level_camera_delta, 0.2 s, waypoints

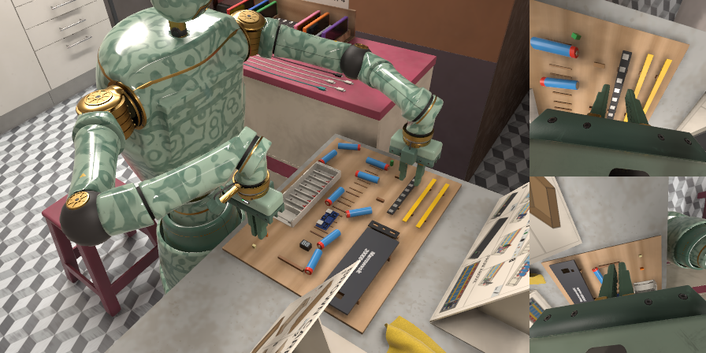R -70 710 634, 1 100 0, -78 1 62, 6. L 306 798 865, 0 100 -1, 78 -1 -62, 29. Base. Camera 851, -5 66 75, 100 8 0

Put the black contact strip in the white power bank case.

R500500500500500500502 L500501500 B500500500
